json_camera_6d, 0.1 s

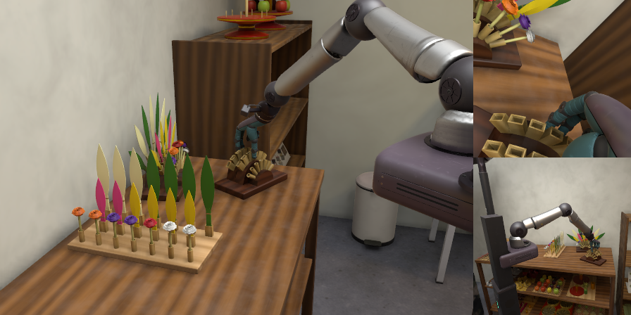R 35 -18 1489, 1 94 35, -65 -26 72, 42, tips 12 20 127, 24 76 127, 3 78 127, -10 40 67, -22 39 59. Base. Camera 619, -1 -94 -35
{"arm": {"position": [0.035, -0.018, 1.489], "rotation": [-0.762, 0.230, -0.606, -0.648, -0.261, 0.715], "gripper": 0.042, "thumb": [0.012, 0.020, 0.127], "index": [0.024, 0.076, 0.127], "middle": [0.003, 0.078, 0.127], "ring": [-0.010, 0.040, 0.067], "little": [-0.022, 0.039, 0.059]}, "base": [0.000, 0.000, 0.000]}

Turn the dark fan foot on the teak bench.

{"arm": {"position": [0.042, -0.025, 1.511], "rotation": [-0.835, 0.203, -0.511, -0.550, -0.294, 0.782], "gripper": 0.027, "thumb": [0.014, 0.050, 0.121], "index": [0.022, 0.063, 0.125], "middle": [0.003, 0.064, 0.123], "ring": [-0.010, 0.041, 0.066], "little": [-0.021, 0.040, 0.059]}, "base": [0.000, 0.000, 0.000]}
